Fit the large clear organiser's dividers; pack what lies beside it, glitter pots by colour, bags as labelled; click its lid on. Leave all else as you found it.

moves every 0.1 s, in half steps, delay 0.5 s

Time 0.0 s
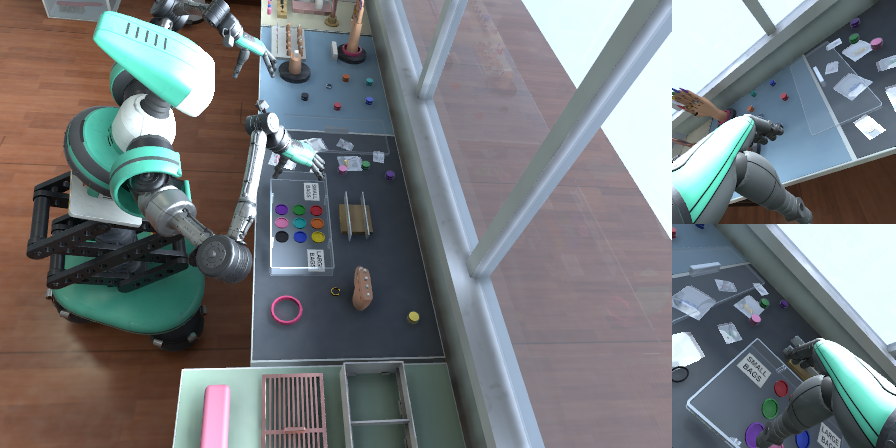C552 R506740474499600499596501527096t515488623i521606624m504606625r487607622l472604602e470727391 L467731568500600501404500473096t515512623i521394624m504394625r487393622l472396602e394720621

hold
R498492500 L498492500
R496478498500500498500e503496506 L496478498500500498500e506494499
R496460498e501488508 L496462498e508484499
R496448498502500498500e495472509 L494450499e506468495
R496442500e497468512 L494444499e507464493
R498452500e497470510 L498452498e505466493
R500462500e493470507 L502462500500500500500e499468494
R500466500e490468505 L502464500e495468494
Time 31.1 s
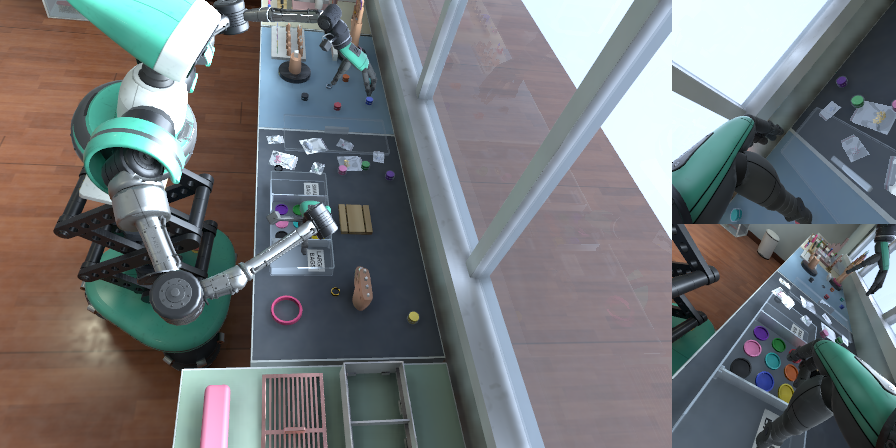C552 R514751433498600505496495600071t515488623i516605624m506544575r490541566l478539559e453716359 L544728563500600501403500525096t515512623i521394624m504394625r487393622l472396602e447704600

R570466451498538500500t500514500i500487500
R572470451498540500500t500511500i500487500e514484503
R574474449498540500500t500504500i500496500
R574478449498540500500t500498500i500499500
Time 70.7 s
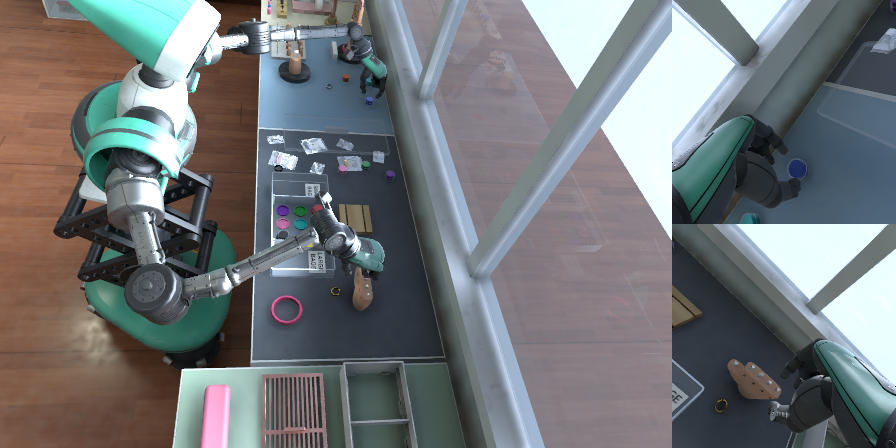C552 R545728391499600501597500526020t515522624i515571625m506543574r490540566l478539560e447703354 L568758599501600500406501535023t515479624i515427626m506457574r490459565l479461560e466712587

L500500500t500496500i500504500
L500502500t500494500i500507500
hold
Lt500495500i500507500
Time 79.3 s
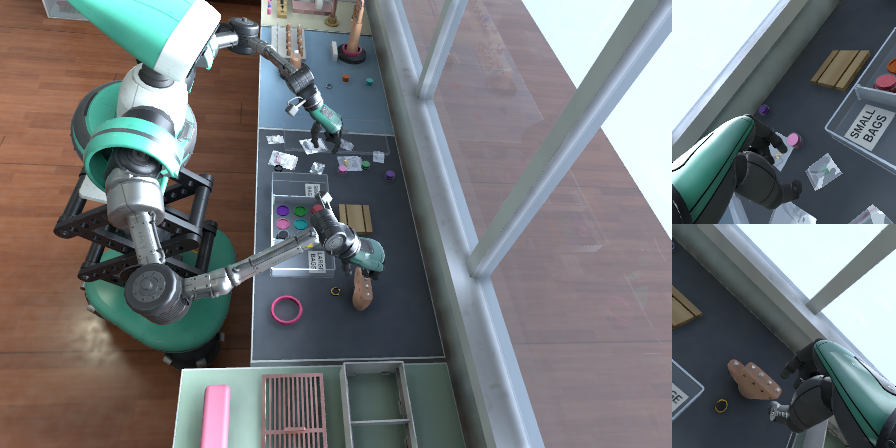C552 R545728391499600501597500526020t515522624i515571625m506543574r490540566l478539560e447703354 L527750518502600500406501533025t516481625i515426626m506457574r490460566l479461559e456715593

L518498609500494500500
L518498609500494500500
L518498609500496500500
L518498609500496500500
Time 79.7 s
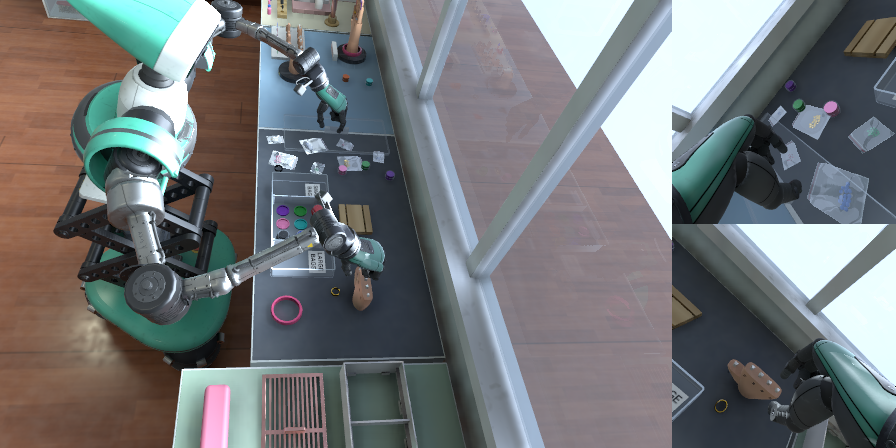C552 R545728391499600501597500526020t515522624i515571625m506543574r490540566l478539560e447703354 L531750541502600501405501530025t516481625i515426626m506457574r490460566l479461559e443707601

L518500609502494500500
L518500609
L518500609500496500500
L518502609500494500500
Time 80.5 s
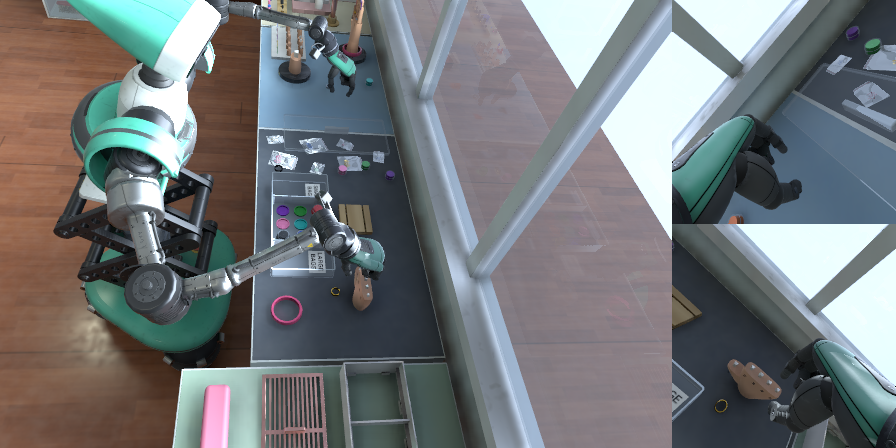C552 R545728391499600501597500526020t515522624i515571625m506543574r490540566l478539560e447703354 L539749588501600501403501524025t516481625i515426626m506457574r490460566l479461559e432699604

L517510595500496500500
L510518565
L506518538502498500500
L502510516
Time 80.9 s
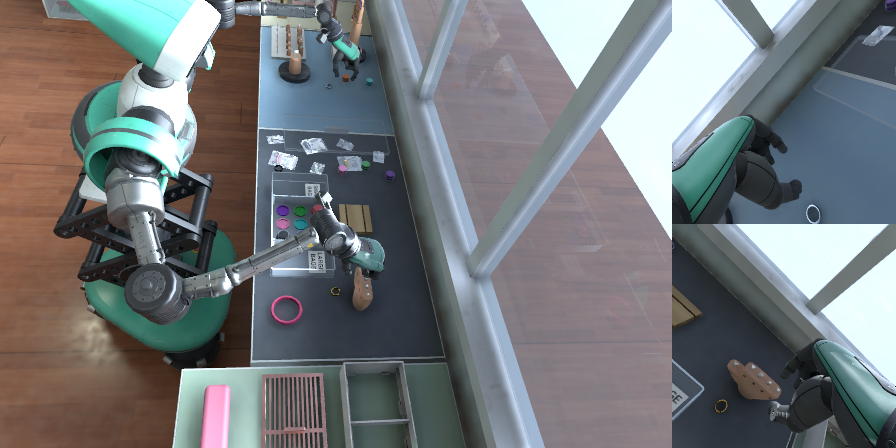C552 R545728391500600501597500526020t515522624i515571625m506543574r490540566l478539560e447703354 L543750611501600501402501520025t516481625i515426626m506457574r490460566l479461559e437701603

hold
hold
hold
L502518500
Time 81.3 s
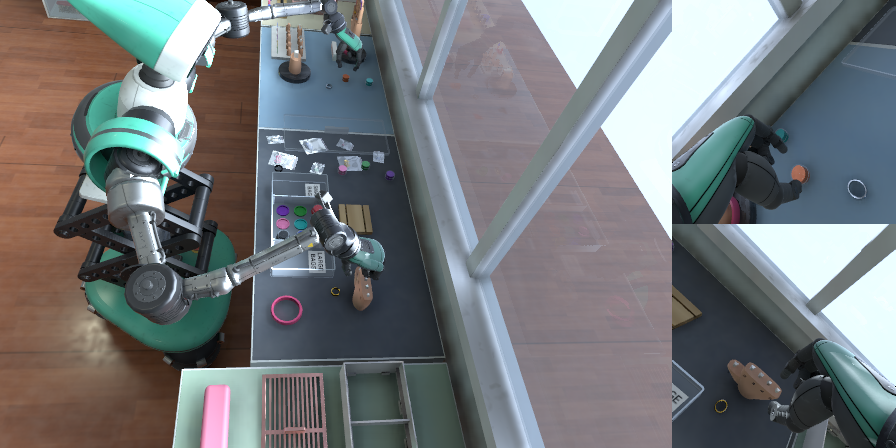C552 R545728391499600501597500526020t515522624i515571625m506543574r490540566l478539560e447703354 L547752629501600500402501518025t516481625i515426626m506457574r490460566l479461559e448706599

L502536500
L502544500
L502538500
L500522500
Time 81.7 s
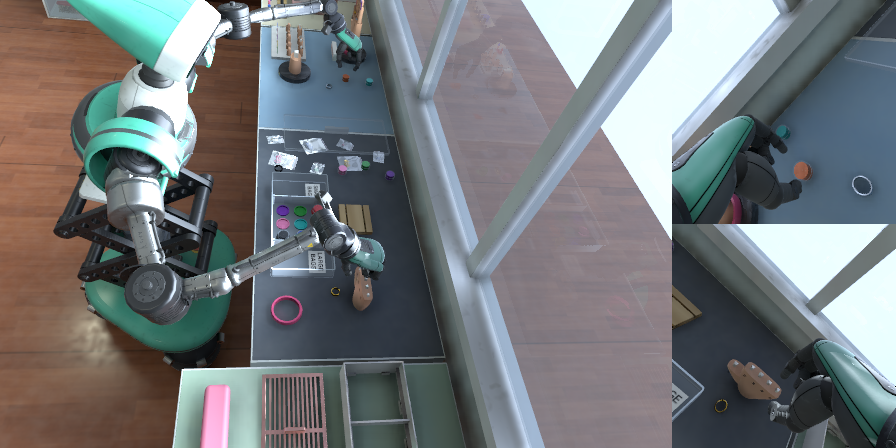C552 R545728391499600501597500526020t515522624i515571625m506543574r490540566l478539560e447703354 L547753630501600501402501518025t516481625i515426626m506457574r490460566l479461559e449707598

L500506500
hold
hold
L498500500t500495500i500507500
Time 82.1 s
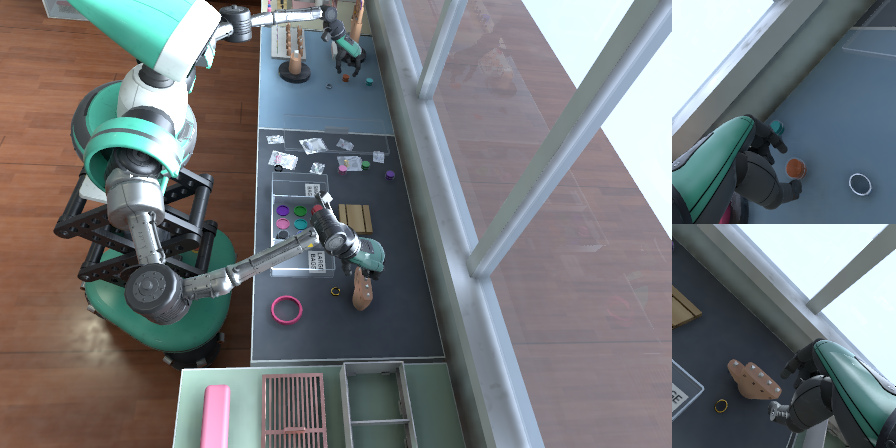C552 R545728391499600501597500526020t515522624i515571625m506543574r490540566l478539560e447703354 L547760630501600501402500518025t516481625i515426626m506457574r490460566l479461559e450709598

hold
L500500500t499495500i499507499
Lt499495500i500508499
Lt499496500i500507500
Lt500499500i500502500
L498498500t501495498i501505498r500500499
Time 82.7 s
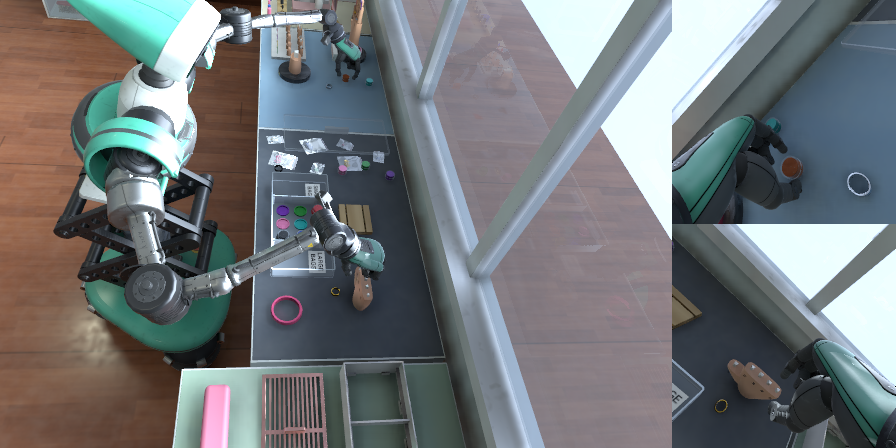C552 R545728391499600501597500526020t515522624i515571625m506543574r490540566l478539560e447703354 L547762630501600501402501518021t516479625i515428626m506457574r490460566l479461559e450710597

L499484494t501490498i501509497m500500497r500500497l500500497
L498468484500502500500t501487497i501511497
L495464452500506498500t501488497i501510497m500500497r500500497
L490470419500512498500t501488497i502511497m500500497r500500497l501499498
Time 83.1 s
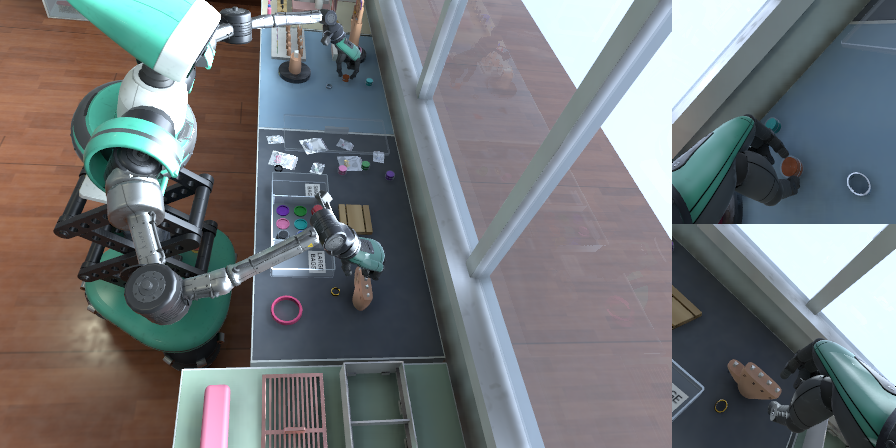C552 R545728391499600501597500526020t515522624i515571625m506543574r490540566l478539560e447703354 L547762630501600501402501518015t515476625i515434626m506457574r490460566l479461559e451710597

L486476399500514500500m500500497l501499498
L486480393500514500500m500500497r500500497l501499498
L488486391500514500500m500500497r500500497l500500498
L488488391498514502500e480484506
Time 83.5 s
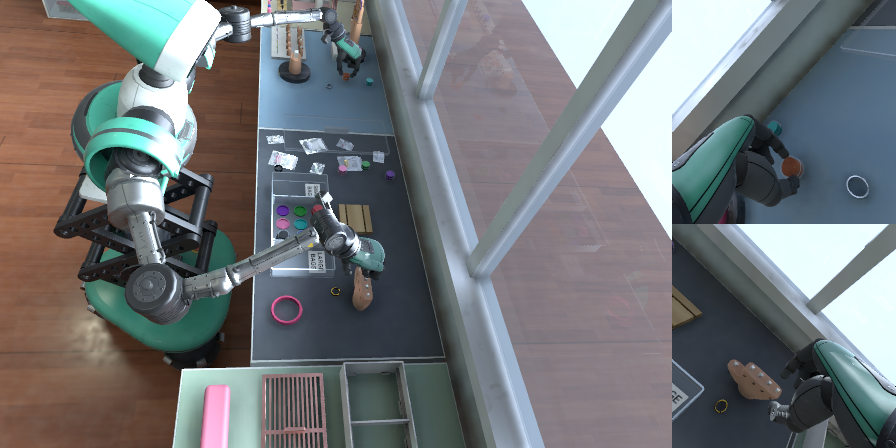C552 R545728391499600501597500526020t515522624i515571625m506543574r490540566l478539560e447703354 L547759628501600501402501518014t515475624i515435625m506457572r490460564l479460557e449709598

L488490391498514500500m500500497r500499497l500500498e490484505
L488488391498514500500
L486492391500514500500
L488490391500514500500m500499498r500499499l500499499
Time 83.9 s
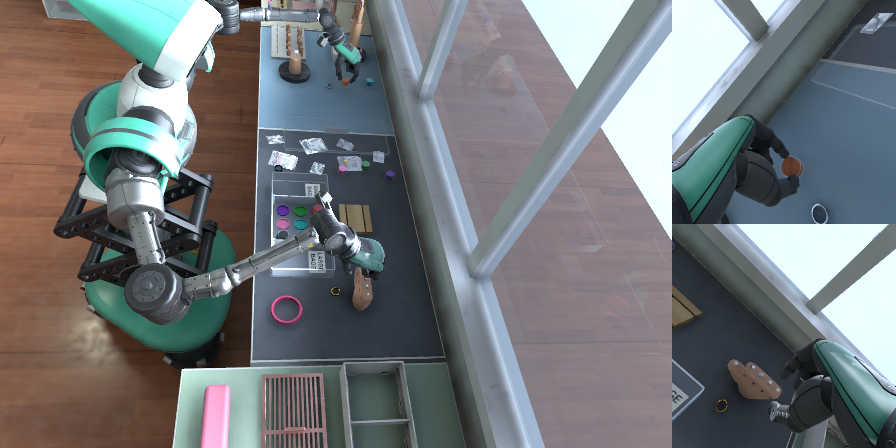C552 R545728391499600501597500526020t515522624i515571625m506543574r490540566l478539560e447703354 L545754609502600502404501527014t515474624i515435625m507457568r490460561l479460555e439705602

L486492391498514500500
L488492391498516500500
L488494391500514500500m500499499r499499499
L488494391500514500500
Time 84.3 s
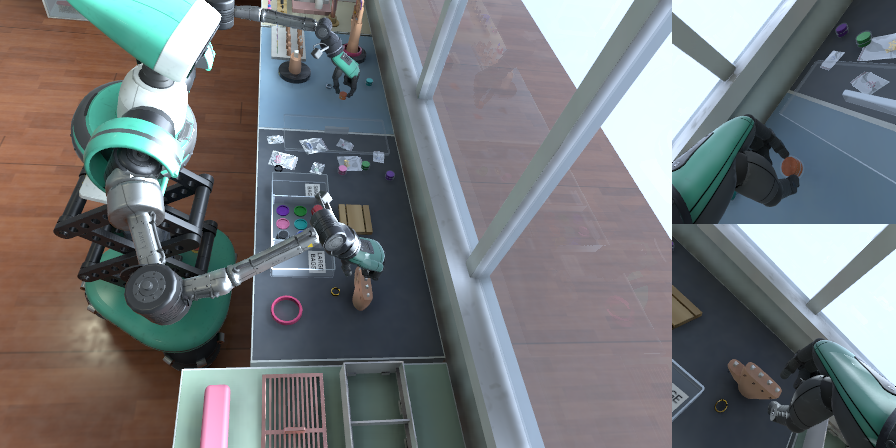C552 R545728391499600501597500526020t515522624i515571625m506543574r490540566l478539560e447704354 L542752585501600501407501537014t515474624i515435625m507457565r490460557l479459552e437702603

L486494391498514502500
L486496391498514500500
L486496391500514500500
L486496391500514500500
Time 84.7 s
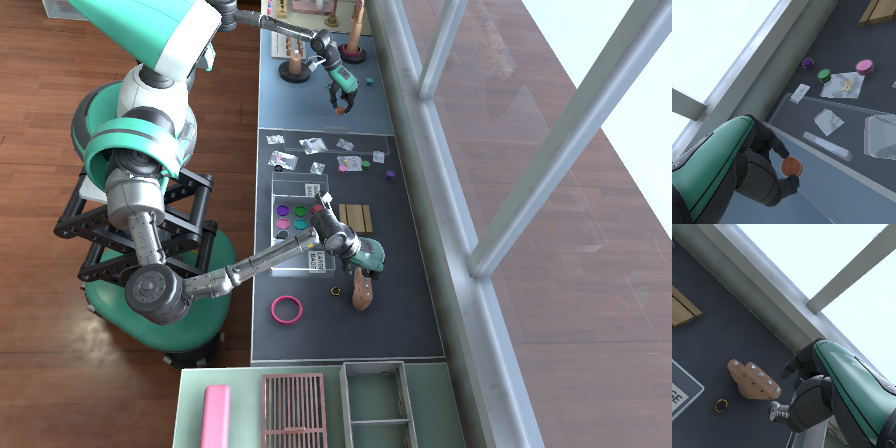C552 R545728391499600501597500526020t515522624i515571625m506543574r490540566l478539560e447703354 L539751562502600501412501547014t515474624i515435625m507456563r490459557l478458552e439704602

L488496391498514500500e553522467
L488498391498514500500
L486498391500514500500
L486500391500514500500
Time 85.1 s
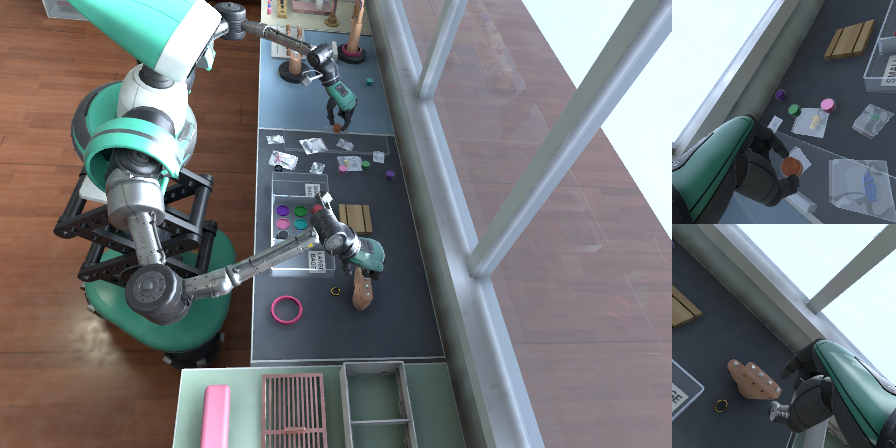C552 R545728391499600501597500526020t515522624i515571625m506543574r490540566l478539560e447703354 L536750538501600501417501555014t515474624i515435625m507455562r490458556l478458551e447709599

L486500391500514500500
L486502391500514500500
L486502391500514500500
L486504391500514500500e550510431
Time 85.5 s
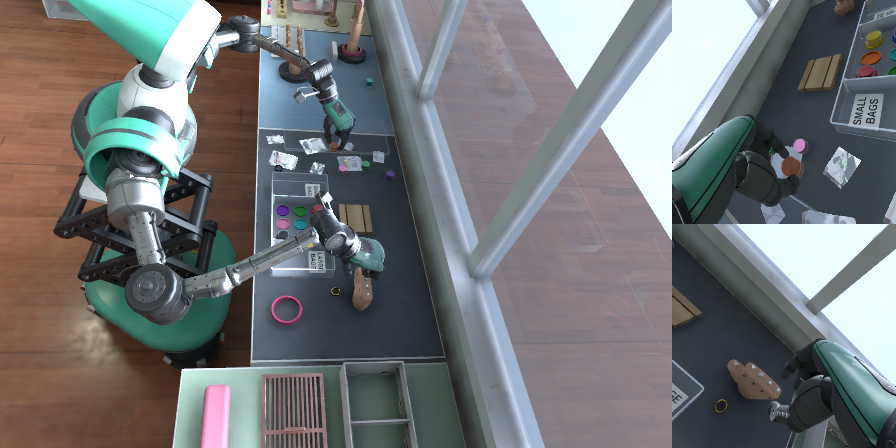C552 R545728391499600501597500526020t515522624i515571625m506543574r490540566l478539560e447703354 L534749515501600501423501564014t515474624i515435625m507455562r490458556l478458551e458714592

L486506391498514500500t502488498r500499500l500500499
L486508393498514498500
L484514395500514498500
L487520403500512500500
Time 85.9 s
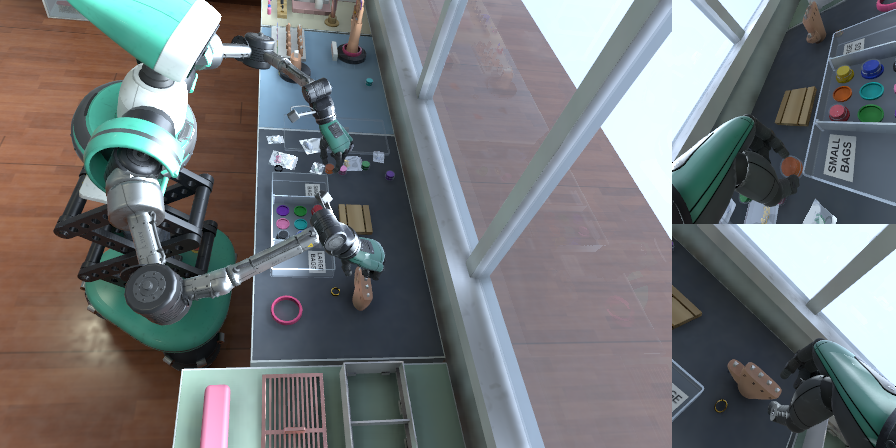C552 R545728391499600501597500526020t515522624i515571625m506543574r490540566l478539560e447703354 L530750489501600501431500572014t515474624i515435625m507455562r490458556l478458551e474721575

L489528431498510500500
L495532464
L497522488
hold
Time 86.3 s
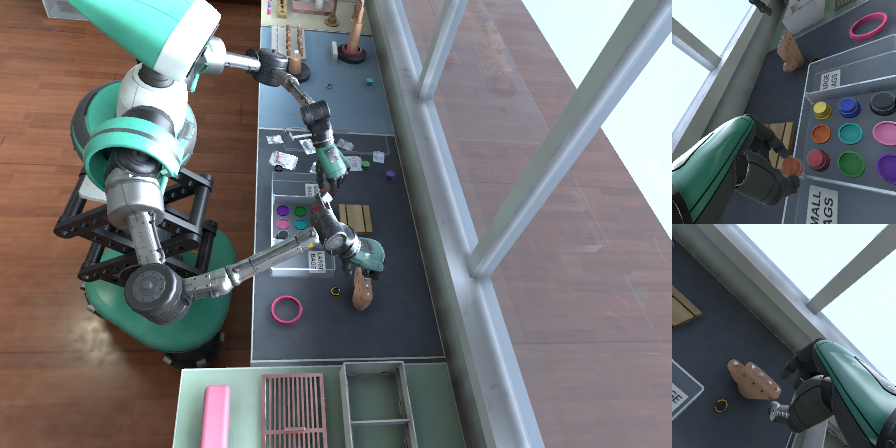C552 R545728391499600501597500525020t515522624i515571625m506543574r490540566l478539560e447703354 L528751468501600501438500578014t516474624i515435625m507455562r490458556l478458551e481722563

hold
hold
L498506502
L498514504
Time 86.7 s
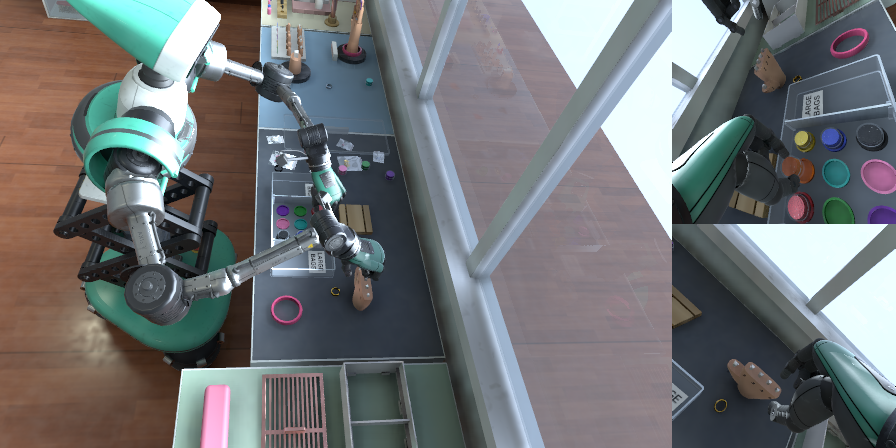C552 R545728391499600501597500526020t515522624i515571625m506543574r490540566l478539560e447703354 L526757453501600501444500583014t516474625i515435625m507455562r490457556l478458551e484725551

L498518504
L500514502502502500500
L500512500
L500510498500500500500
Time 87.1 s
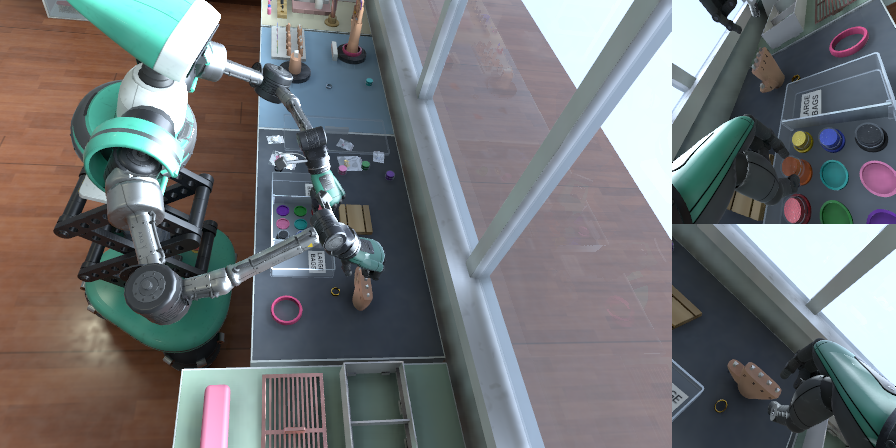C552 R545728391499600501597500526020t515522624i515571625m506543574r490540566l478539560e447703354 L526758453502600501444500583014t516474625i515435625m507455562r490457556l478458551e484726551

L500506500
hold
hold
hold
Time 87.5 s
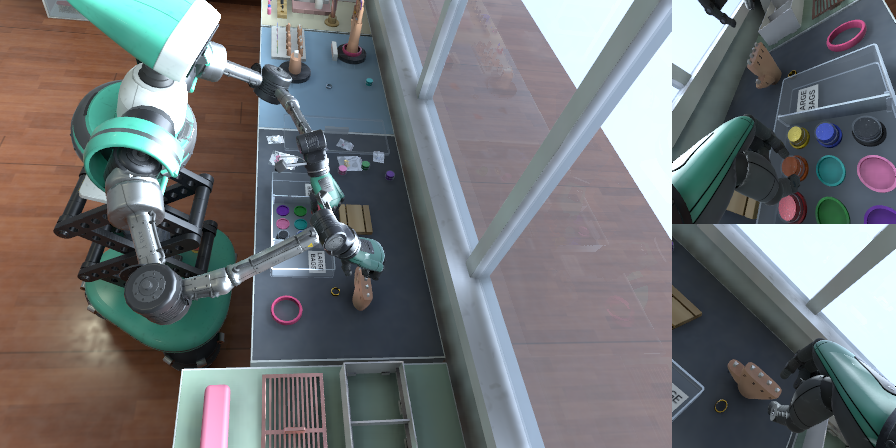C552 R545728391499600501597500526020t515522624i515571625m506543574r490540566l478539560e447703354 L526761453502600501444500583014t516474625i515435625m507455562r490457556l478458551e483727552

Lt501494499i501506499
L500498500t500500501i500501500
Lt500501500i500499500
Lt500502500i500498500
Lt500502499
Lt500503500i500497500
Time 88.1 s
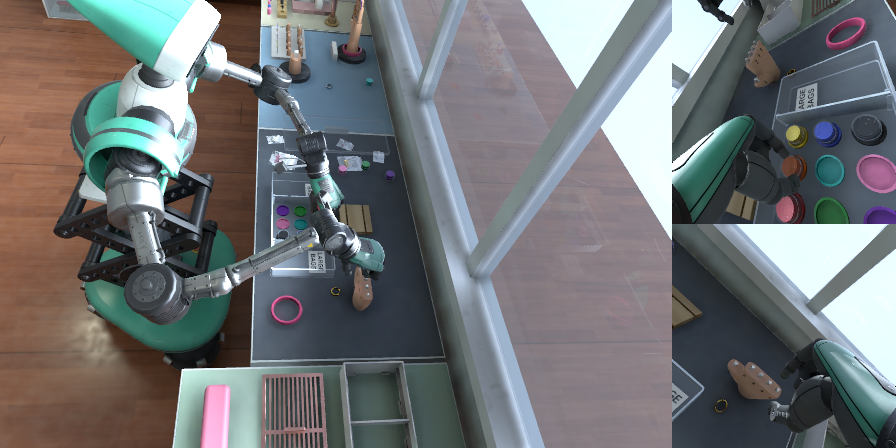C552 R545728391499600501597500526020t515522624i515571625m506543574r490540566l478539560e447703354 L526762453501600501444500583014t516474625i515435625m507455562r490457556l478458551e483728551

Lt500505500i500494500m500501504r500501502l501501503
Lt500503500m500502507r500502506l500501503
Lm500501508r500501505l501502506
Lm500501507l500501503
